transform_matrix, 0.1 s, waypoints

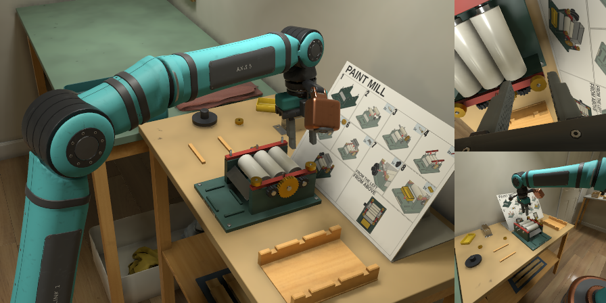R 711 300 150, 6 -15 -99, 99 9 5, 41. Camera 280 -737 844, 20 81 -55, 97 -23 1
matrix: -0.081 0.995 0.059 0.711 0.985 0.089 -0.150 0.300 -0.154 0.046 -0.987 0.150; gripper: 0.041

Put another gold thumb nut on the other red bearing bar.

matrix: -0.533 0.820 0.211 0.684 0.819 0.562 -0.114 0.365 -0.212 0.112 -0.971 0.139
